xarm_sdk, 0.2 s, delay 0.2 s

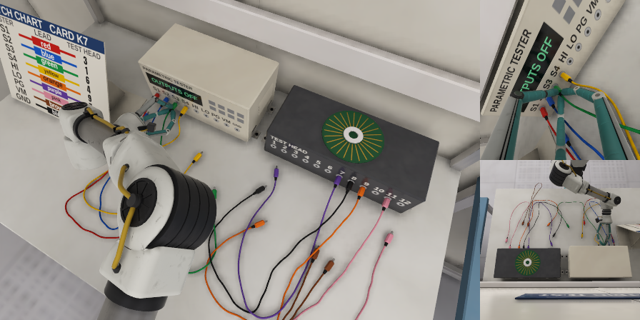R 732 144 57, 86 -1 -51, -51 0 -86, 6, tips 0 -10 198, 8 5 199, -6 6 199. Base. Camera 386 -288 724, 40 21 -89, 47 -88 0
arm.set_servo_cartesian([732.3, 143.9, 56.7, -120.5, -0.1, -90.3])
arm.set_gripper_position(29)
arm.move_thumb(0.0, -10.2, 197.8)
arm.move_index(8.3, 4.9, 199.1)
arm.move_middle(-5.9, 5.9, 199.3)
base.move(0.0, 0.0, 0.0)

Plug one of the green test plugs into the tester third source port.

arm.set_servo_cartesian([743.0, 143.4, 59.2, -120.1, -0.1, -90.5])
arm.set_gripper_position(0)
arm.move_thumb(0.0, -5.8, 196.5)
arm.move_index(-4.7, -2.5, 194.1)
arm.move_middle(5.5, -3.3, 194.7)
base.move(0.1, 0.1, 0.0)
